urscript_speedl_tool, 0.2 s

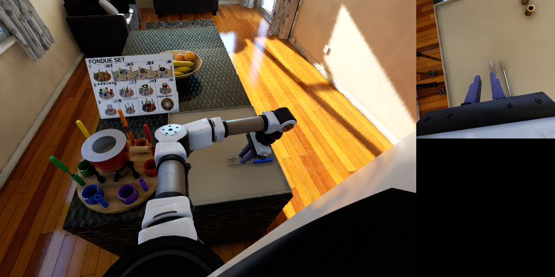R 139 622 435, -47 88 -6, -12 0 99, 21. Base. Camera 1435, 0 76 65, 100 0 0

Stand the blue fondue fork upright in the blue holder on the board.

speedl(in_tool([-0.207, 0.046, -0.022, 0.05, 0.65, -0.04]), a=5)
rq_move(206)
set_base([0.000, 0.000, 0.00])
